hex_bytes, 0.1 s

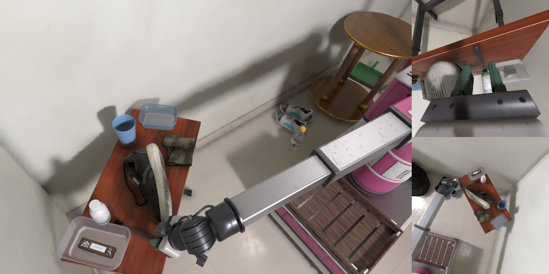R -71 801 239, -54 81 21, -35 0 -94, 33. Camera 1472, 6 80 60, 100 -7 0

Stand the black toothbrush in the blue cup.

80380484F800800800A67
